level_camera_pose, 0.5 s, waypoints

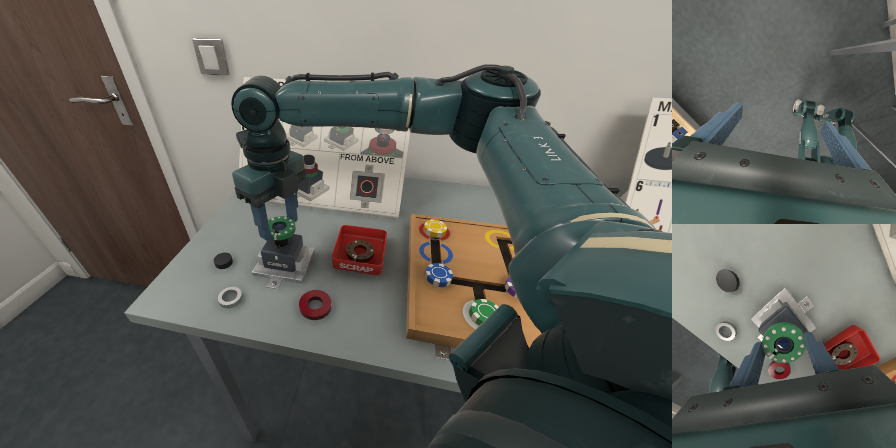R -103 329 421, 0 100 0, 63 0 78, 56. L -495 209 -55, 0 100 0, 79 0 61, 110. Base. Head -37 38. Camera 1282, 0 62 79, 100 0 0
R474582355500600500563500578056 L376552236500600500579500561110 B500500500 E500500

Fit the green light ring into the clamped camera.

R474584355501600500570500571044 E501500
